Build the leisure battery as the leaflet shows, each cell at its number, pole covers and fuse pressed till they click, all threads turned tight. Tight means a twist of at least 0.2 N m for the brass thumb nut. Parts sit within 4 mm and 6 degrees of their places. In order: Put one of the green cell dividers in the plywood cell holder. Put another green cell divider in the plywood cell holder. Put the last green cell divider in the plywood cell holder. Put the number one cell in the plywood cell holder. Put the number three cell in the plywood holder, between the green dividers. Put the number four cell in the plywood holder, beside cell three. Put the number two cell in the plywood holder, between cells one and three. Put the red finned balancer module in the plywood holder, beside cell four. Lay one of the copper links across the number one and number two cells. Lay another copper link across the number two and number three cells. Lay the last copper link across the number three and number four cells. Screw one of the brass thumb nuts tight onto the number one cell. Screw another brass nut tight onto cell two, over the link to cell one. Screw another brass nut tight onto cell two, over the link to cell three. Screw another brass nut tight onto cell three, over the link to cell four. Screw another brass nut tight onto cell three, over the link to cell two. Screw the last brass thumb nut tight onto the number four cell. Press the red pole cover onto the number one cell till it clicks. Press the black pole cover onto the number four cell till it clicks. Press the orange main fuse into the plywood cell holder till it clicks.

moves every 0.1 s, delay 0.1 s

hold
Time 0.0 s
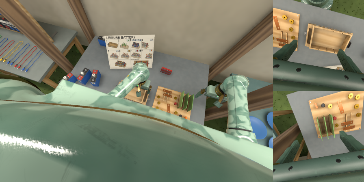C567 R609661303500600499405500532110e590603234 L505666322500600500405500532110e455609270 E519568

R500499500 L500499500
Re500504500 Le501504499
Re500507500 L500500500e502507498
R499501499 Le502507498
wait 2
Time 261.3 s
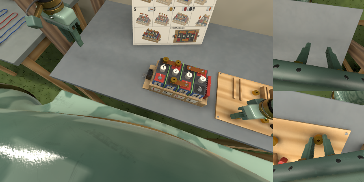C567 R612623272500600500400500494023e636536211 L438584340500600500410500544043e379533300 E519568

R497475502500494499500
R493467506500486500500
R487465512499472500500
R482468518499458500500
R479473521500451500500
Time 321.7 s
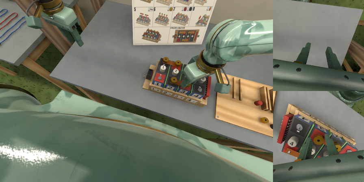C567 R553599301500600500412500452034e613516271 L438584340500600500410500544043e379533300 E519568

R500499499500444500500
R500499500500444500500
R500500500500444500500
R500500500500444499500
R500500499501445499500
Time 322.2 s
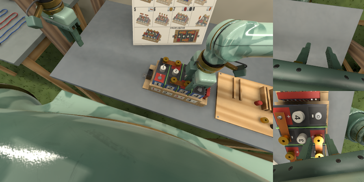C567 R553599301499600500498500400034e615524269 L438584340500600500410500544043e379533300 E519568

R499500499501444500500
R500500500500444500500
R500500500500445500500
R500500500500444500500
R500499499500444500500
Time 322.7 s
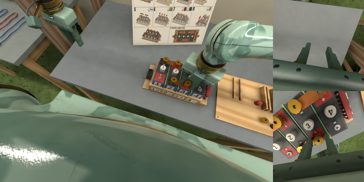C567 R553599301500600500585500447034e617531269 L438584340500600500410500544043e379533300 E519568

R500499499500444500500
R500500499500444500500
R500500500501444500500
R500500500501444500500
R500500499500450500500
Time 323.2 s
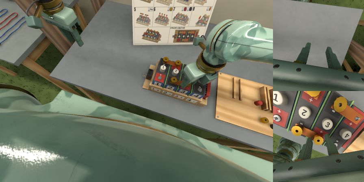C567 R553599301500600500589500546034e617538268 L438584340500600500410500544043e379533300 E519568

R500500499500461500500
R500499500500475500466
R500500500500489500500
hold
R500500500
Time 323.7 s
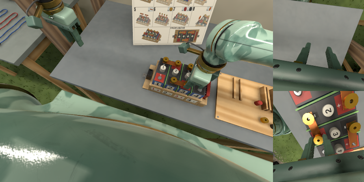C567 R553599301499600500546500589023e617542267 L438584340500600500410500544043e379533300 E519568

R500500500500509500500
R500500500500524500500
R500500500500539500500
R500500500500549500500
R500500500500555500500
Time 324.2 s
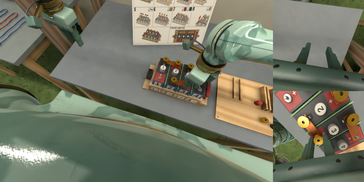C567 R553599301500600500572500569023e617540268 L438584340500600500410500544043e379533301 E519568

R500500500500556500500
R500500500500556500500
R500500500500556500500
R500500500500556500500
R500500500500556500500
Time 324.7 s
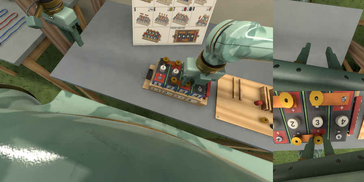C567 R553599301500600501597500475023e617532269 L438584340500600500410500544043e379533301 E519568

R500500500500556500500
R500500500500557501500
R500500500500557501500
R500500500500556500500
R500500500500556500500
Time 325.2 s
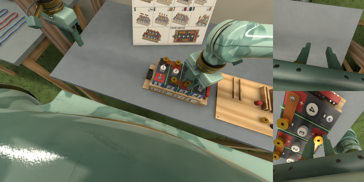C567 R553599301500600501526501404023e616525269 L438584340500600500410500544043e379533301 E519568

R500500500500556500500
R500500500500556500500
R500500500500556500500
R500500500500556500500
R500500500500556501500
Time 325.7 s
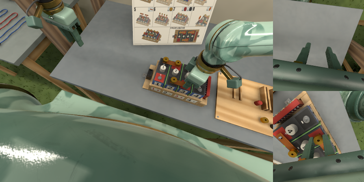C567 R553599301500600501430501428023e613518271 L438584340500600500410500544043e379533301 E519568

R500500500500556501500
R500500500500556500500
R500500500500556500500
R500500499500556500500
R500500499500557501500
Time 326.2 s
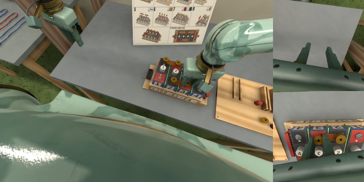C567 R553599301500600501403500524023e610510272 L438584340500600500410500544043e379533301 E519568

R500500499500557501500
R500500500500549500500
R500500500500538500500
R500500500500525500500e496497501
hold
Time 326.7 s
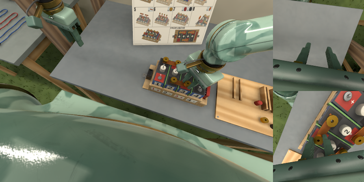C567 R553599301500600501460499592023e605503272 L438584340500600500410500544043e379533301 E519568

hold
R500500500500500500500
hold
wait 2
R500500500500500500511
hold
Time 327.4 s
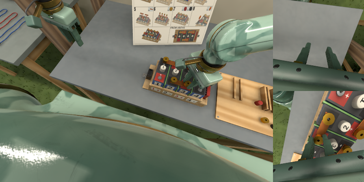C567 R553599301500600501470499595023e605502272 L438584340500600500410500544043e379533300 E519568

hold
hold
R499500499500497500500
R499500499500484500500
R500500499500468500500
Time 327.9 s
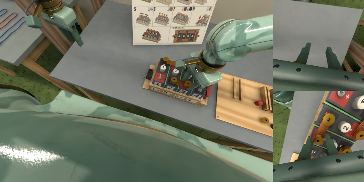C567 R553599301500600500466500594034e605503272 L438584340500600500410500544043e379533300 E519568

R501500500500454500500
R500499500500447500500
R500499500500444500500
R500500499500443500500
R500500499500443500500
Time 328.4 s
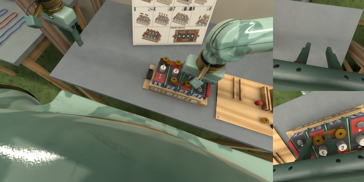C567 R553599301500600500405500532034e609509271 L438584340500600500410500544043e379533300 E519568

R500500500500444500500
R500500500500443500500
R500500500500443500500
R500500499500443500500
R500499500501443500500
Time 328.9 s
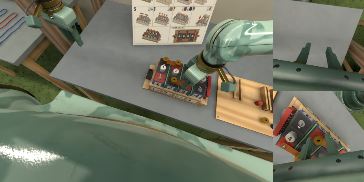C567 R553599301500600500425500433034e613517270 L438584340500600500410500544043e379533300 E519568

R500499500501443500500
R500500499500444500500
R500500499500444500500
R500500500500443500500
R500500500501443500500
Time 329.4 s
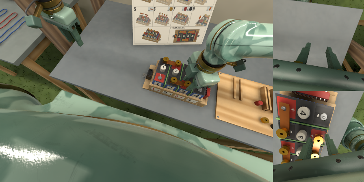C567 R553599301499600500521500402034e616525269 L438584340500600500410500544043e379533300 E519568

R500500500501444500500
R500500499500443499500
R500500499500443499500
R500499500500443500500
R500499500500445500500
